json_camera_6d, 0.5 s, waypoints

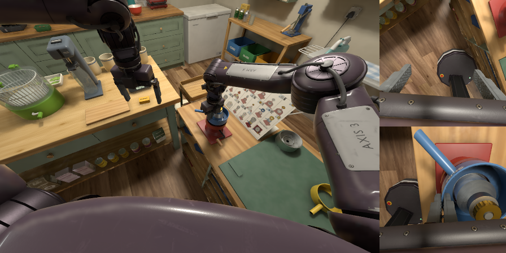R 110 -50 694, -1 59 81, 85 -43 31, 3. L -171 -102 465, 0 59 81, 99 10 -7, 110. Base. Camera 691, 0 -58 -81
{"right": {"position": [0.110, -0.050, 0.694], "rotation": [-0.530, -0.689, 0.494, 0.848, -0.427, 0.314], "gripper": 0.003}, "left": {"position": [-0.171, -0.102, 0.465], "rotation": [0.120, -0.804, 0.582, 0.993, 0.097, -0.070], "gripper": 0.110}, "base": [0.000, 0.000, 0.000]}

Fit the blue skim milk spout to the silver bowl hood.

{"right": {"position": [0.110, -0.043, 0.703], "rotation": [-0.530, -0.690, 0.493, 0.848, -0.429, 0.311], "gripper": 0.000}, "left": {"position": [-0.172, -0.102, 0.465], "rotation": [0.120, -0.804, 0.582, 0.993, 0.098, -0.070], "gripper": 0.110}, "base": [0.000, 0.000, 0.000]}
